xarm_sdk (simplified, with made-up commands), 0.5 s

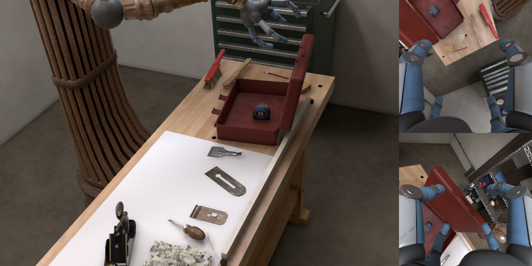R 971 -57 414, 73 27 -63, 34 -94 -1, 134, tips 0 -77 179, 77 0 179, 0 77 179, -78 0 179. L 797 267 539, 1 -1 -100, -95 -30 0, 195, tips 0 110 179, 110 0 179, 0 -110 179, -110 0 179. Camera 1497 -1628 1215, -41 68 -61, 89 45 -9
right.set_servo_cartesian([971.5, -57.4, 414.2, -179.5, -51.2, 19.5])
right.set_gripper_position(584)
right.move_thumb(0.0, -77.0, 178.7)
right.move_index(77.4, 0.1, 178.9)
right.move_middle(0.1, 76.8, 178.9)
right.move_ring(-77.9, 0.4, 179.1)
left.set_servo_cartesian([797.0, 266.9, 539.0, -179.9, -0.8, -72.5])
left.set_gripper_position(850)
left.move_thumb(0.0, 109.7, 178.8)
left.move_index(109.7, 0.0, 178.8)
left.move_middle(0.0, -109.8, 178.8)
left.move_ring(-109.8, 0.0, 178.8)

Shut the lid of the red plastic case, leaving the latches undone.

right.set_servo_cartesian([1034.8, -47.0, 432.3, -179.7, -53.7, 20.2])
right.set_gripper_position(585)
right.move_index(77.8, 0.1, 178.9)
right.move_middle(0.1, 76.9, 179.0)
right.move_ring(-78.1, 0.4, 179.1)
left.set_servo_cartesian([796.7, 267.0, 538.5, -179.9, -0.9, -72.5])
